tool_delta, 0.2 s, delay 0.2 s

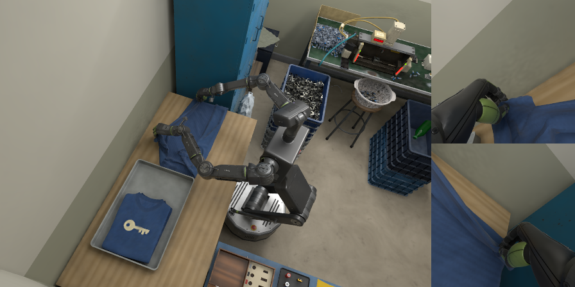R 41 1638 1397, -11 99 6, -92 -12 36, 0, tips 15 49 120, 17 60 126, 4 54 124, -13 51 122, -28 53 110. L -222 1584 1066, -39 91 13, 87 41 -28, 0, tips 19 -47 121, 22 -61 127, 4 -54 124, -13 -50 121, -28 -53 109. Base. Camera 2490, 8 84 53, 100 -9 0

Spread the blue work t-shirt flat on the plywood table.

R500501501500500500500t504520489i502478491m501495498r500501500l500500500 L502519493500500500500t500478488i497523491m501507496r500500500l500500500 B520506500
